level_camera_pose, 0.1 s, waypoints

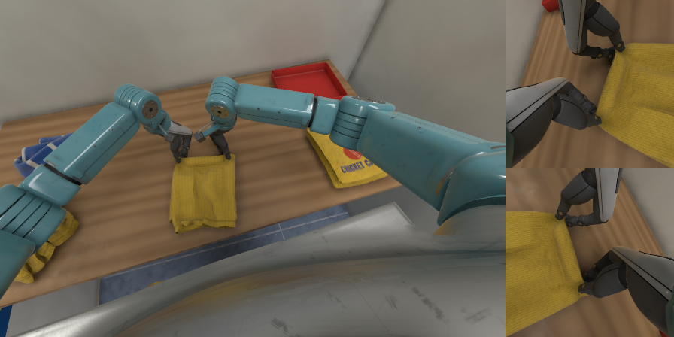R -83 535 343, 25 91 -34, -54 42 73, 0, tips 17 36 126, 22 52 126, 8 51 125. L -222 536 332, -18 91 -38, -41 -42 -81, 0, tips 16 -36 126, 22 -51 126, 7 -51 126. Base. Head -18 61. Camera 565, 0 88 48, 100 0 0
R479634336525591466446542573000t500500500i500500500m500500500 L444634333482591462459458419000t500500500i500500500m500500500 B500500500 E500500

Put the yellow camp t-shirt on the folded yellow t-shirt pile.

R480627335525591466446542573000t503541479i496472485m496488493 L444627332482591462459458419000t504459479i496527486m498513493
